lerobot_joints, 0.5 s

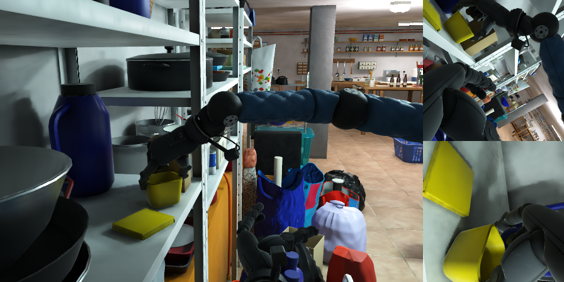R joints 107 9 -103 43 71 -53 1, 781 -157 58, 33 -47 -82, 84 54 4, 48, tips 17 2 124, 27 89 125, 6 45 63, -14 42 56. L joints 46 18 -35 80 125 -56 21, 517 -14 37, -56 -81 17, -82 57 0, 92, tips 17 8 123, 29 -101 125, 6 -101 125, -13 -40 66. Torso joints 381. Camera 542 595 321, 16 -96 -22, -99 -16 -1
{"right_j1.pos": 107.0, "right_j2.pos": 9.0, "right_j3.pos": -103.3, "right_j4.pos": 43.4, "right_j5.pos": 70.7, "right_j6.pos": -52.6, "right_j7.pos": 1.4, "right_grip.pos": 50, "right_thumb_x.pos": 17.4, "right_thumb_y.pos": 2.3, "right_thumb_z.pos": 123.8, "right_index_x.pos": 27.4, "right_index_y.pos": 89.0, "right_index_z.pos": 124.9, "right_middle_x.pos": 5.6, "right_middle_y.pos": 45.2, "right_middle_z.pos": 63.1, "right_ring_x.pos": -13.5, "right_ring_y.pos": 42.4, "right_ring_z.pos": 56.4, "left_j1.pos": 46.0, "left_j2.pos": 17.8, "left_j3.pos": -35.1, "left_j4.pos": 80.3, "left_j5.pos": 124.8, "left_j6.pos": -56.2, "left_j7.pos": 20.7, "left_grip.pos": 96, "left_thumb_x.pos": 16.7, "left_thumb_y.pos": 7.7, "left_thumb_z.pos": 123.5, "left_index_x.pos": 28.6, "left_index_y.pos": -101.2, "left_index_z.pos": 124.7, "left_middle_x.pos": 5.6, "left_middle_y.pos": -101.1, "left_middle_z.pos": 125.0, "left_ring_x.pos": -13.1, "left_ring_y.pos": -40.4, "left_ring_z.pos": 66.4, "t1.pos": 381.0}

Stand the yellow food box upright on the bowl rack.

{"right_j1.pos": 107.2, "right_j2.pos": 9.6, "right_j3.pos": -103.5, "right_j4.pos": 44.7, "right_j5.pos": 70.3, "right_j6.pos": -52.7, "right_j7.pos": 2.3, "right_grip.pos": 34, "right_thumb_x.pos": 23.0, "right_thumb_y.pos": 38.5, "right_thumb_z.pos": 119.7, "right_index_x.pos": 24.4, "right_index_y.pos": 51.0, "right_index_z.pos": 117.9, "right_middle_x.pos": 5.6, "right_middle_y.pos": 45.2, "right_middle_z.pos": 63.1, "right_ring_x.pos": -13.4, "right_ring_y.pos": 42.4, "right_ring_z.pos": 56.3, "left_j1.pos": 46.1, "left_j2.pos": 17.8, "left_j3.pos": -35.1, "left_j4.pos": 80.2, "left_j5.pos": 124.8, "left_j6.pos": -56.2, "left_j7.pos": 20.7, "left_grip.pos": 97, "left_thumb_x.pos": 16.8, "left_thumb_y.pos": 7.2, "left_thumb_z.pos": 123.7, "left_index_x.pos": 28.5, "left_index_y.pos": -101.0, "left_index_z.pos": 124.7, "left_middle_x.pos": 5.6, "left_middle_y.pos": -101.3, "left_middle_z.pos": 124.9, "left_ring_x.pos": -13.2, "left_ring_y.pos": -40.4, "left_ring_z.pos": 66.6, "t1.pos": 381.0}
